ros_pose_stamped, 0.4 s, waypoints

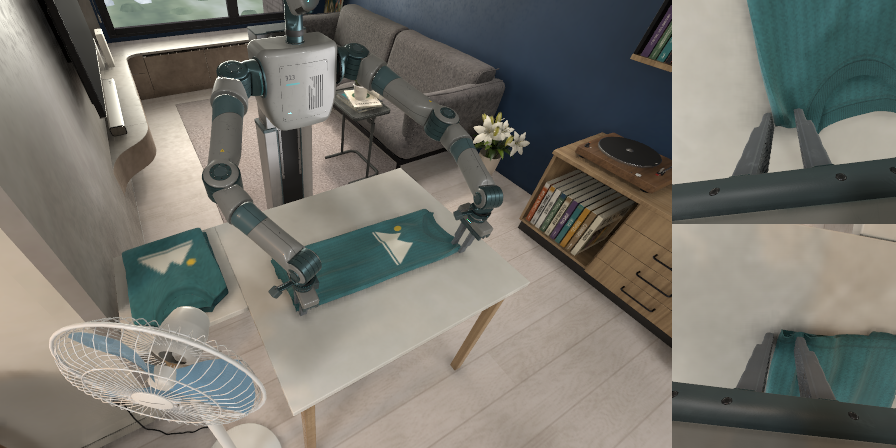R 718 -305 24, -19 1 -98, -98 6 19, 30. L 755 322 26, -12 1 -99, -99 6 12, 30. Base. Camera 1283 -526 968, -62 37 -70, 48 87 3
right_pose: {position: {x: 0.7183, y: -0.3050, z: 0.0240}, orientation: {x: 0.684, y: -0.724, z: -0.069, w: 0.065}}
right_gripper: {position: 0.0299}
left_pose: {position: {x: 0.7549, y: 0.3224, z: 0.0256}, orientation: {x: 0.685, y: -0.726, z: -0.044, w: 0.042}}
left_gripper: {position: 0.0298}
base: {forward: 0.0000, left: 0.0000, turn_left: 0.000}

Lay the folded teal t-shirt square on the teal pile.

right_pose: {position: {x: 0.7265, y: -0.3046, z: 0.0444}, orientation: {x: 0.684, y: -0.723, z: -0.068, w: 0.065}}
right_gripper: {position: 0.0439}
left_pose: {position: {x: 0.7634, y: 0.3221, z: 0.0457}, orientation: {x: 0.685, y: -0.726, z: -0.040, w: 0.037}}
left_gripper: {position: 0.0437}
base: {forward: 0.0000, left: 0.0000, turn_left: 0.001}
